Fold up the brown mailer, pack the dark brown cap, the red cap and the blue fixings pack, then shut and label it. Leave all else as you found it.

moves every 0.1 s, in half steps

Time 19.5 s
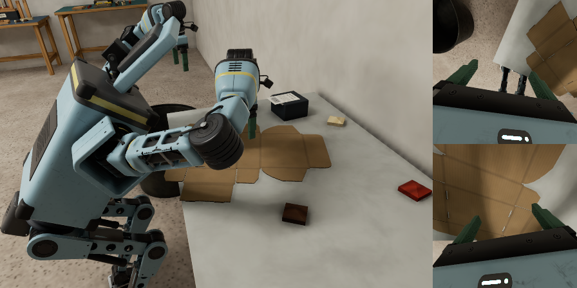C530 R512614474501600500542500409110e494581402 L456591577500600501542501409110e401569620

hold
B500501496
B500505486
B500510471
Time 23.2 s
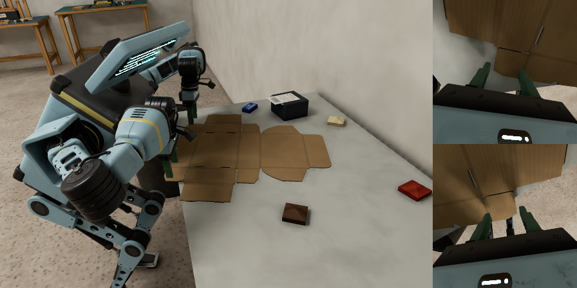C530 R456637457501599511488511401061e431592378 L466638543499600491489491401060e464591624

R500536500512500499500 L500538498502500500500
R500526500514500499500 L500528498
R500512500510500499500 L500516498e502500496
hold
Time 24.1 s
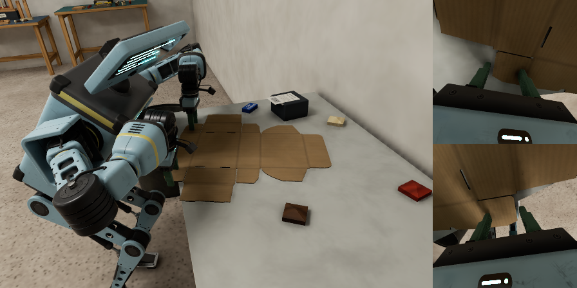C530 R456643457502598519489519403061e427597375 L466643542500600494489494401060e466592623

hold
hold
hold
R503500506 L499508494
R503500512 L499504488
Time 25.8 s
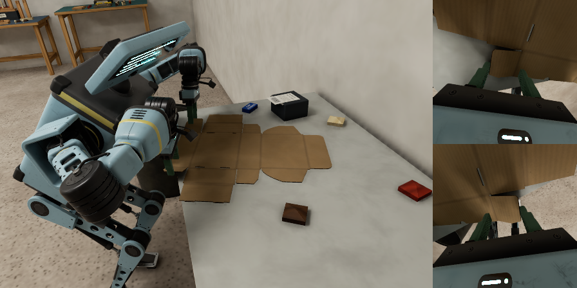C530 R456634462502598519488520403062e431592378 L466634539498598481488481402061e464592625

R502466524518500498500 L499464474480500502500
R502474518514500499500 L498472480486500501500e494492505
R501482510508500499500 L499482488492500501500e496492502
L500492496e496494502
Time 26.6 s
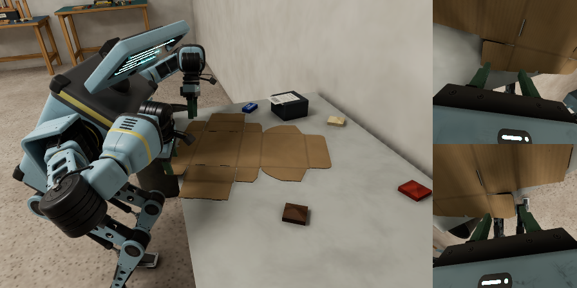C530 R456633459504595532488532406061e422596373 L467632541496595468488468406060e457595633

R498544484506500499500 L502542516
R500536496 L501534506
R500520500 L500520500
hold
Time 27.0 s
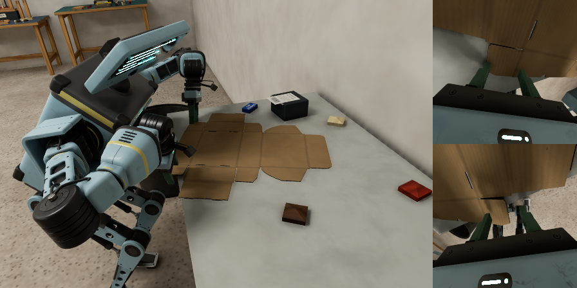C530 R456640457504594534489535407061e419600370 L467639543496594466489466407060e454599636

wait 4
R500498500
hold
hold
hold
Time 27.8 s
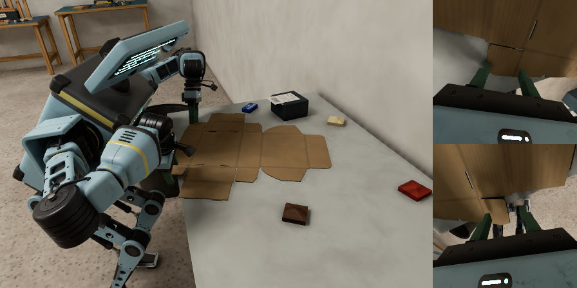C530 R456640457504594534488535407061e419600370 L467639543496594466489466407060e454599636

R499502506488502501500 L505502508514502499500
R499504510478502502500 L509504513528504497500
R501504512474502503500 L514506515534504494500
R501502512474504503500 L511508513532504495500
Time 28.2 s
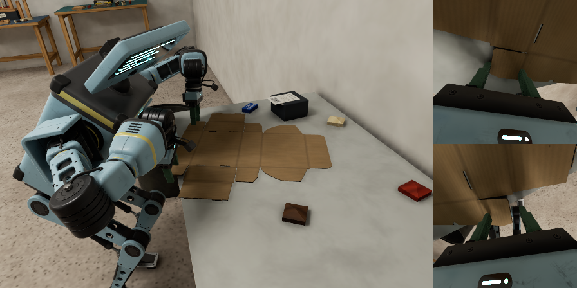C530 R456641459503597522487522403061e427597375 L469640545498598482486482403060e460596630

R499500512480504502500 L507516509520504498500
R499500512486502501500 L502522504510502499500e511496491
R501502508492502501500 L500516502
hold
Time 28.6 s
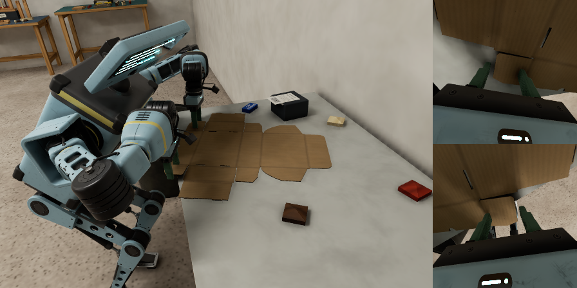C530 R456641462502599511484511402061e435593381 L470642546499600493484493401060e463594626

R500500500
hold
L500506498
R503500506 L499504494
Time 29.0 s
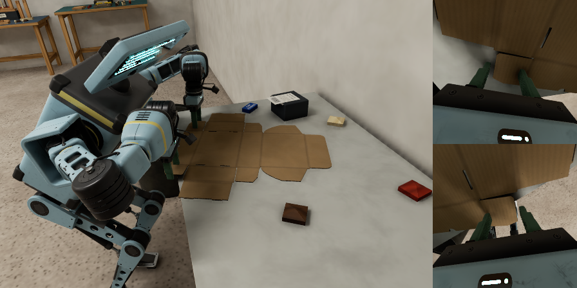C530 R456641462502599511484511402061e435593381 L470643546500600493484493401060e463594626

R503500512500498502500 L497502488
R503500514 L496502484
R501500514500500500500e511490513 L496502482
hold
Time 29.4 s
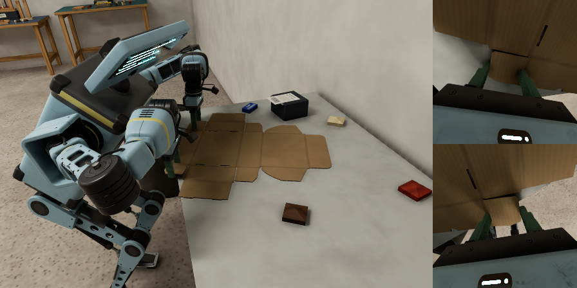C530 R456641464502600510485510402062e438592383 L469643544499600494485494401062e465594624

L499502490
R501502506
hold
L499500490
R501496506 L501492490492502501500
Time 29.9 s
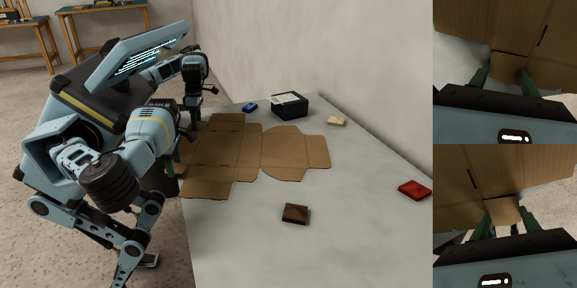C530 R456640464502600509484509402062e438592384 L469642544499600494484494401062e465594624

R501490508506502499500 L501480490486502501500
R501482512512502499500 L501470490482500504500
R501474514518500498500 L501464488480500504500
R502470516520500496500 L498462484480500502500
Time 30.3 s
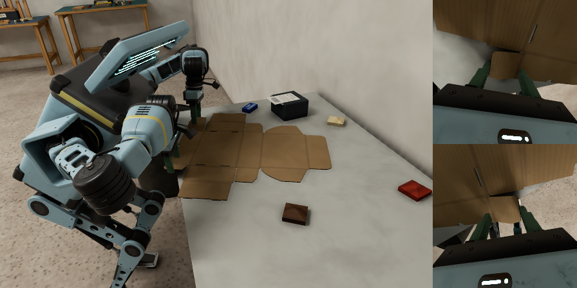C530 R456636465502599515484515403062e436591382 L470637543497599486484485402061e463594627

R502470516520500496500 L498460480478500502500
R502472518518500498500 L498464478482500502500
R504478516514500499500 L498472480486500501500
R503486510 L499482486
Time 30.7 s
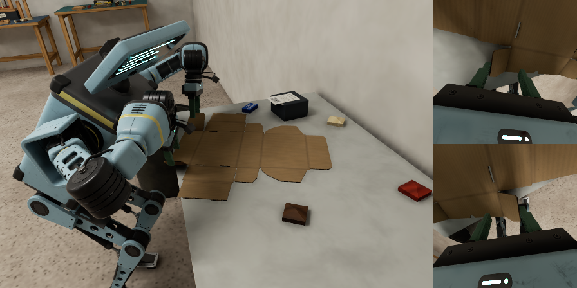C530 R457631468505596526484526405061e434591380 L469630539496597474484474405060e461593628

R500494502504500500500 L500492496496500500500
R496504484504500500500 L502502516494500501500
R494516466508500499500 L506514534492500501500
R494530464510498499500 L506530538490500501500e456526545
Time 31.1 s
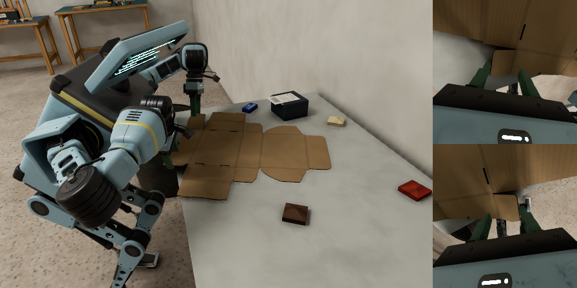C530 R456632464505595531484531406061e429594377 L470631543495595469484469406060e458595632

R495542472508500499500 L505542530492500501500
R497542486504500500500 L502542516
R500530498 L500534504498500500500
R500516500 L500520502
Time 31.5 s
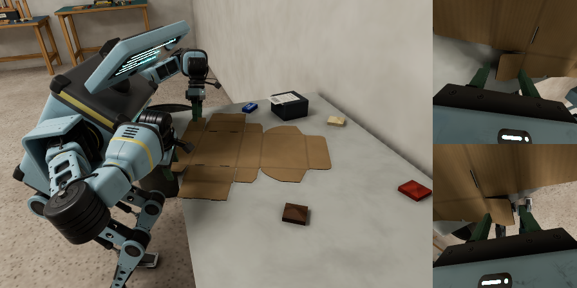C530 R455640461505594534485534407061e423600372 L470639546495594466484466407060e452600638

hold
L500500500
hold
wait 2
R502498520504502500500e511492505 L498498480496500500500
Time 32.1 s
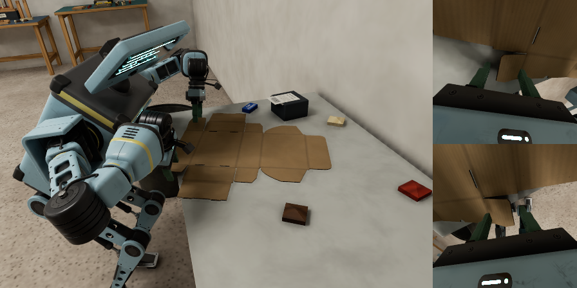C530 R455640461505594534485534407061e423600372 L470639546495594466484466407060e452601638

R504494536508502499500 L494494462492502503500
R505484532508500499500 L496482466494502503500
R504470522504500500494 L498470476494500501494
R504466522490500501500 L496462476e511476489
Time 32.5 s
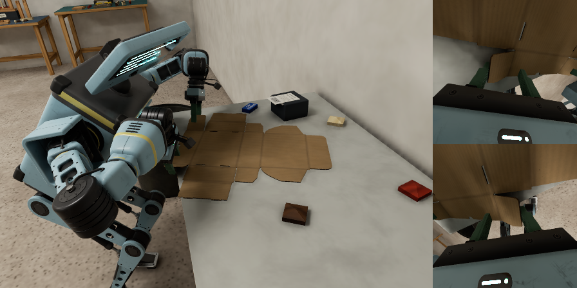C530 R456636468506592538484538409058e427598375 L469635540493592462484461409058e456600634

R503468526474500503472 L495460472496500500486
R505474528468500503500 L496462466494500501500
R504482524466500506460 L494472464494500503494
R504492516466500506500 L494482464
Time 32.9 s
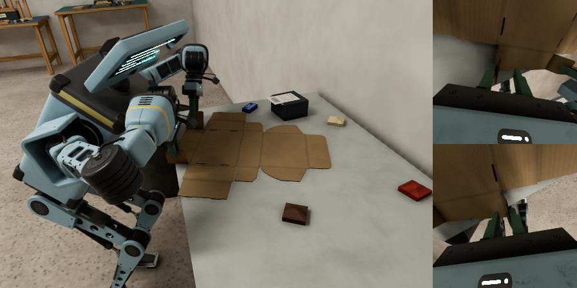C530 R457631473503598517483517403016e441587388 L468628533493591459484458410038e460595630

R503502510468500505500 L494492466
R500504504480500504500 L495498470
L497502474
L495508468
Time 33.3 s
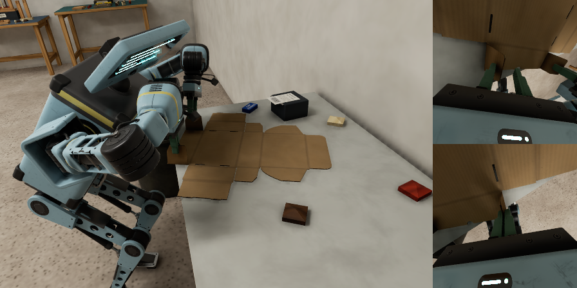C530 R457631475500600502483502402002e448582397 L467627526492591459485458411038e465593624

L494516460e523492467
R500500500500500500500 L494528458
L494536460
L493538471
